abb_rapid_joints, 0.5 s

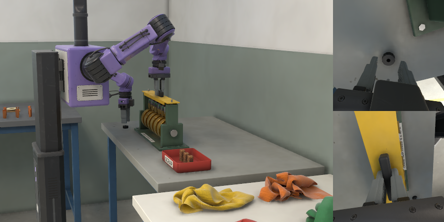R joints 125 14 65 103 -34 -84 13, 419 11 1046, 0 0 -100, -100 7 0, 15. L joints 127 84 27 134 -83 -81 40, 340 312 864, 0 0 -100, -56 -83 0, 44. Torso joints 780. Base. Camera -384 -2103 1356, 36 92 -17, 93 -37 0
T_ROB_R: MoveAbsJ [125.4,14.4,64.9,102.7,-33.9,-83.6,12.9], vmax, fine, tool0;
T_ROB_R: g_MoveTo 15.2;
T_ROB_L: MoveAbsJ [126.6,83.7,27.5,133.6,-82.6,-81.4,40.0], vmax, fine, tool0;
T_ROB_L: g_MoveTo 43.6;
Set_torso [779.6];
Set_base [0.0,0.0,0.0];

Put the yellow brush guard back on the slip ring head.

T_ROB_R: MoveAbsJ [125.0,14.2,64.5,103.0,-34.6,-82.8,12.8], vmax, fine, tool0;
T_ROB_R: g_MoveTo 0.2;
